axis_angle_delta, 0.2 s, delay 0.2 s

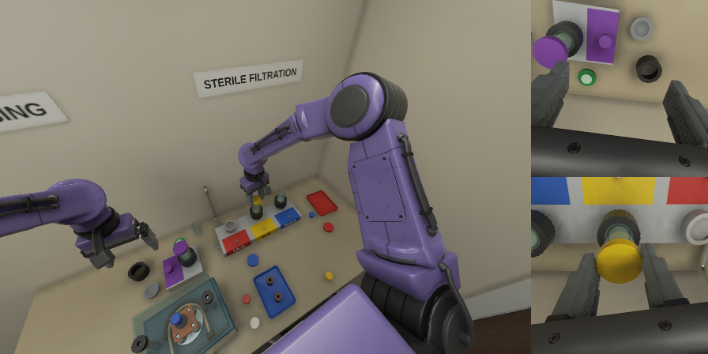R 526 -229 158, 0 1 -100, -16 99 1, 43. L 471 161 232, 0 0 -100, 7 100 0, 94. Base. Camera 122 -41 696, 63 -36 -69, -50 -87 0

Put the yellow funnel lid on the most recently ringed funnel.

right position: 0.0 0.0 -0.7; rotation: 0.30 -0.94 0.17 0.1; gripper: 3.9
left position: 0.0 0.0 0.0
base: 0.0 0.0 0.0
